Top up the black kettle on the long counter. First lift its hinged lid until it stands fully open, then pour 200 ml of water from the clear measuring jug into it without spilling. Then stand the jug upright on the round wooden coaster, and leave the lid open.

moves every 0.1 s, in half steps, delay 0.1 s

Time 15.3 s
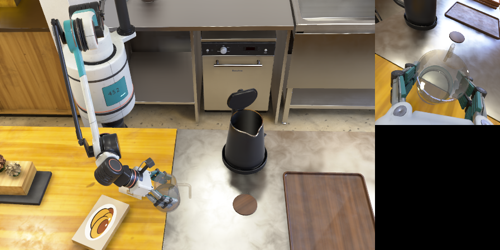C547 R462807458569571515521500402093e399689535

R533420506491492497500
R556418505484486497500
R573424505482482497500
R580428507480482496500
R580430507479482494500
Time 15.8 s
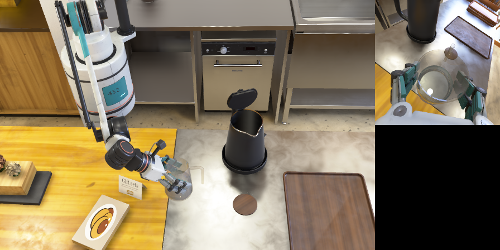C547 R476787459568572515533488406093e403678542

R580430512479480494500
R583434515477480495500
R585438521475480495500
R586442524475478495500
R588448530475478495500
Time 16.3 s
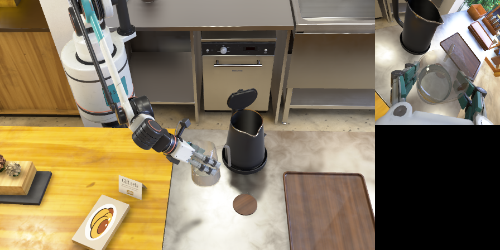C547 R500770462568572513550467420093e412671550

R589454534475476495500
R588460538475476495500
R588466543475476494500
R585472548475476494500
R583480553475476494500
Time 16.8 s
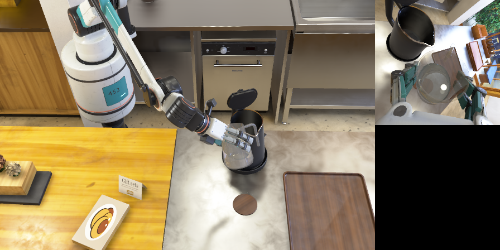C547 R525760472568573512565448444093e421668558

R576488553475478495500
R569494551477480495500
R557498545480482496500
R544498538484484497500
R533496529489488497500
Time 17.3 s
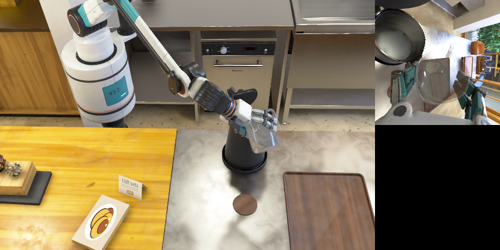C547 R546759486568573510572437470093e430667564

R521496520491492499500
R508496510
R499494503
R496494499499500498500
hold
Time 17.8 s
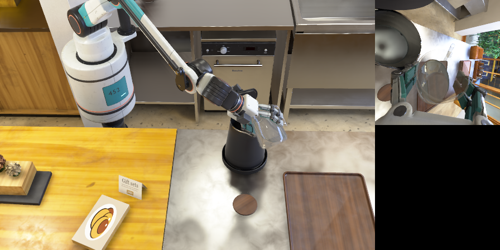C547 R550759489568573510572435477093e433668566

R496494501
R491490505494500496500
R486488509486500490500
R483488514482500489500
R484488516481500487500
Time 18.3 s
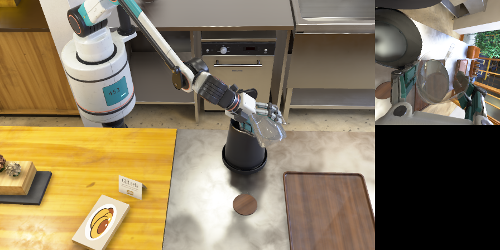C547 R549758491572570505569430482093e431665568

R489490512479500488500
R494490506479500488500
R497490503482500489500
R496490501484500490500
R494490500489500493500
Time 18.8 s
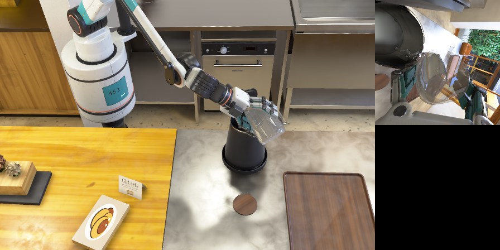C547 R548757493579561492561421496093e428659572

R494492500492500496500
R496492501492500496500
R496492501492500496500
R496494501494500496500
R494494502494500496500
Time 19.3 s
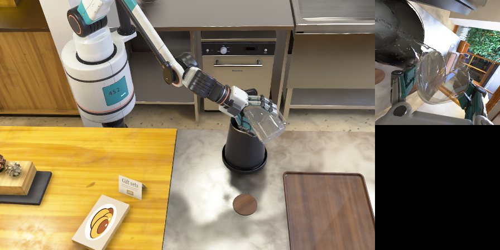C547 R547756493581557488558418502093e428658574

R494494502492500496500
R496492501492500496500
R496492501494500496500
R496494501494500496500
R494494502494500494500
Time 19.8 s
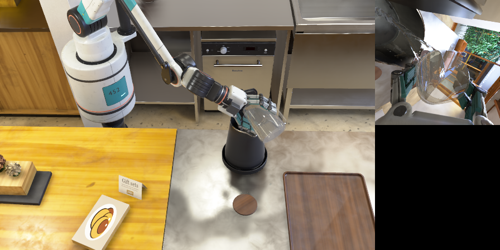C547 R547756493583553485555416507093e427657574

R494492502492500496500
R496492501492500496500
R497494503494500496500
R496494501494500496500
R496492501492500496500
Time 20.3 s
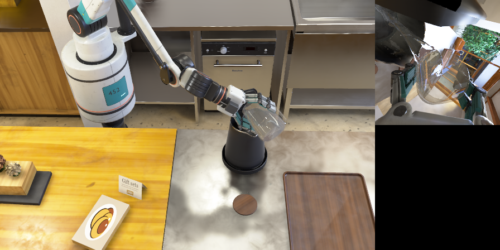C547 R547755494585549482551415512093e427657574

R494492502492500496500
R495494504494500496500
R496494501
hold
hold
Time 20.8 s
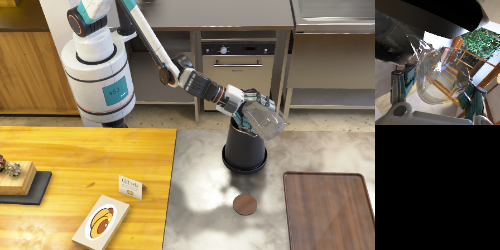C547 R547755494587546479549414516093e427657575

hold
hold
R496496501500500500500
R497498499505500503500
R499500498513500506500
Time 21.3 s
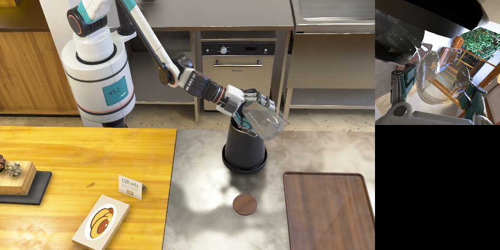C547 R547755494586546480549414515093e427657575

R499502496521500512500
R499502496524500515500
R499502496526500517500
R497502497528500516500
R498502494528500514500
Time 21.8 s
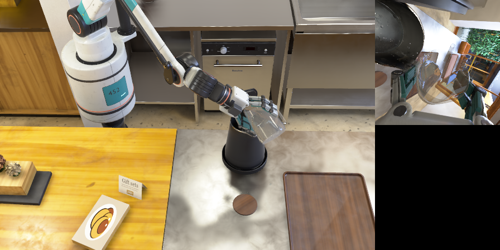C547 R548757493579561492561421496093e428658573

R501502491525500513500
R500500494515500508500
hold
hold
hold
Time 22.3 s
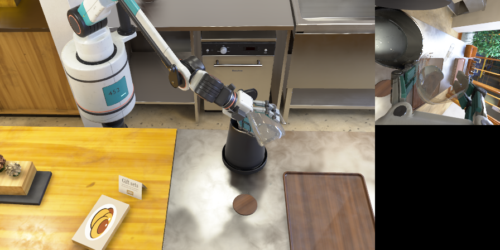C547 R548758491574568502567427484093e430662570

hold
R498496501
hold
hold
R495494497503502501500
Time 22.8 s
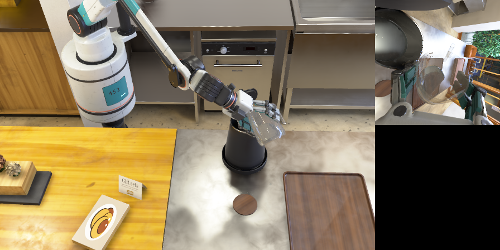C547 R548758492574568502567427485093e430662570

R492494490509508501500
R489494480515516499500
R485492473518522498500
R484494470522524497500
R484496470525526498500
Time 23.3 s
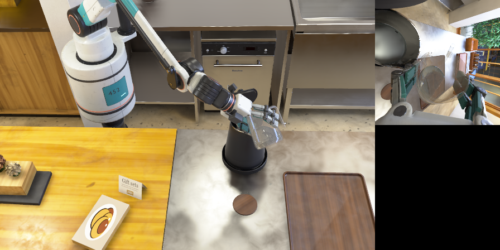C547 R546758487574568501564431466093e429663568

R486500469523526499500
R486504469522526497500
R484510470522526497500
R483514468523526499500
R484518470523526499500
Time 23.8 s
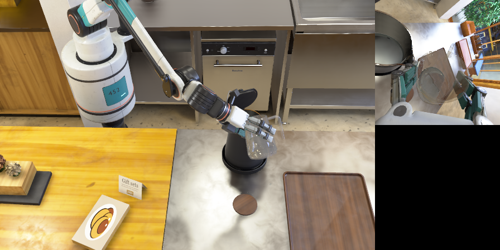C547 R543760478575566498550441436093e428666564

R486522469523526499500
R486526469523526499500
R484532470523526499500
R484536470522524497500
R484540470522524497500
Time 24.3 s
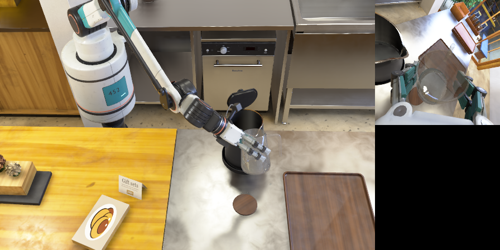C547 R539769469575566494530459414093e429672559

R484544470523526499500
R484548470523526499500
R486554469523526499500
R486558469523526499500
R486558471523524499500
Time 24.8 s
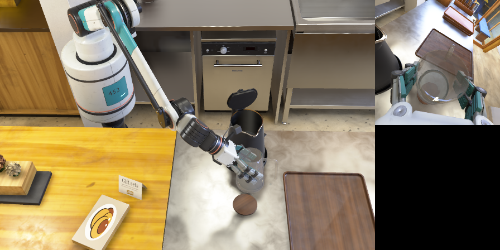C547 R536784460574567491506480402093e430683552

R486556475521524499500
R487550479516520499500
R490544482513516500500
R492538488508510499500
R495530497
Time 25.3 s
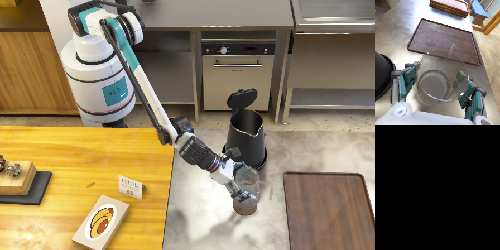C547 R533800453573568488487497401093e431695546

R498516501
R499502503501500502500
R499496503
hold
hold
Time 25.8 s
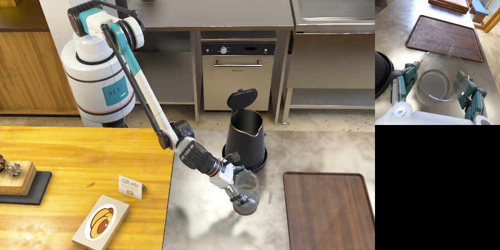C547 R533804453572568488486498401093e432699544

hold
hold
R496494501
hold
hold
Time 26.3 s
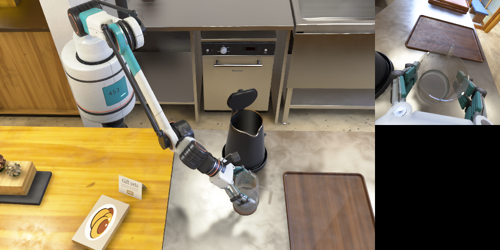C547 R533804453572568488486498401093e432699544

R498496501
R498502501502500499500
R498508501
R498514501499502498500
R499514503499502498500
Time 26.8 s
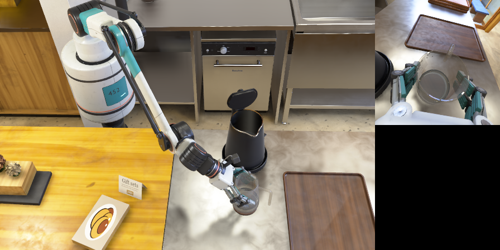C547 R533806453573568489486499401093e432700544

R499510503
R499506503
hold
hold
hold
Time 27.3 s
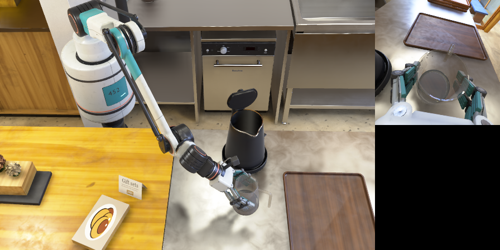C547 R533808453573567488485499401093e432703543

R501498502500500500527
R499498503
R489488504500498500500
R474474504
R458458507
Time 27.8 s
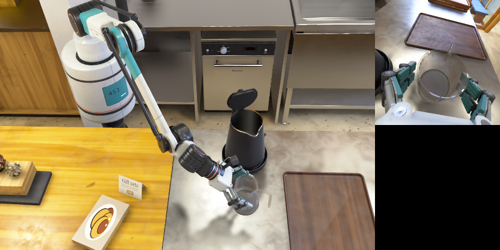C547 R531807453573567489486499401116e432702543

R450446508
R448438509
R450434508
R456438508
R464446506
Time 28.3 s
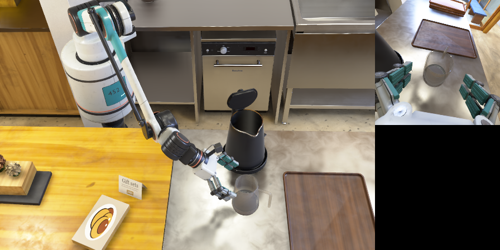C547 R518792455573567489486499401120e424685546

R475460506
R482472504
R490484503
R496492501
hold
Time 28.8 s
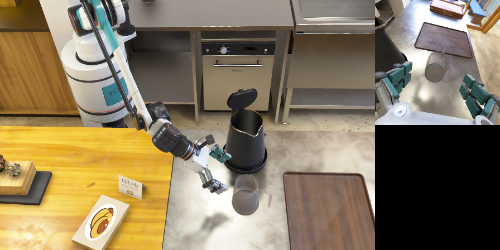C547 R513784456573567489486499401120e420677549

hold
hold
hold
hold
hold
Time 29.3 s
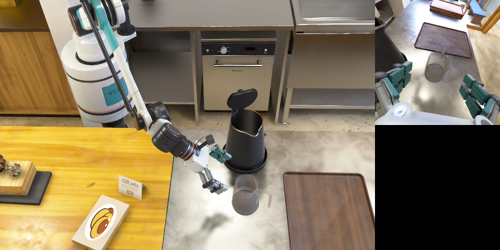C547 R513784456573567489486499401120e420677549

hold
hold
hold
hold
hold
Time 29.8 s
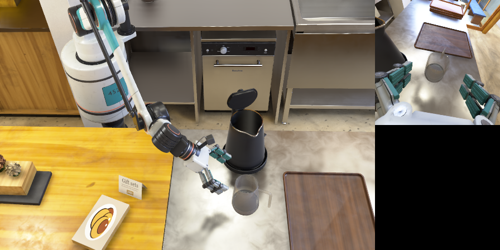C547 R513784456573567489486499401120e420677549

hold
hold
hold
hold
hold
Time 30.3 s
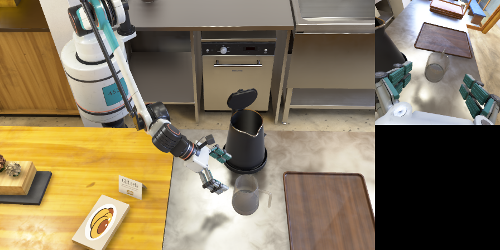C547 R513784456573567489486499401120e420677549

done
